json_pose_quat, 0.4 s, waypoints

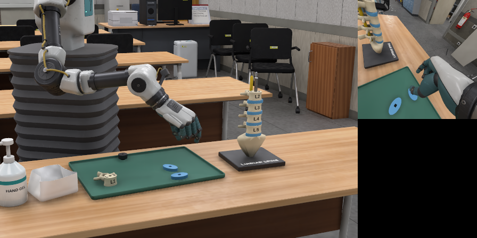R 519 -405 130, 12 33 -93, 95 -30 2, 27, tips 15 18 124, 15 76 125, 6 44 74, -10 40 65, -22 39 59. Base. Camera 750 -1818 575, -17 95 -26, 98 18 1
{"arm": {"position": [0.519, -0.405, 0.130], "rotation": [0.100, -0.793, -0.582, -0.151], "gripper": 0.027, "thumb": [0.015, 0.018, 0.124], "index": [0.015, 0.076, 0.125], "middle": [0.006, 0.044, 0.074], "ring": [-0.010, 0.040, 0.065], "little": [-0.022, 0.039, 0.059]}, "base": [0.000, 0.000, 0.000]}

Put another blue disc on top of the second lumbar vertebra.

{"arm": {"position": [0.497, -0.419, 0.075], "rotation": [0.100, -0.791, -0.585, -0.150], "gripper": 0.029, "thumb": [0.015, 0.016, 0.124], "index": [0.015, 0.077, 0.125], "middle": [0.006, 0.044, 0.075], "ring": [-0.010, 0.040, 0.067], "little": [-0.021, 0.039, 0.059]}}
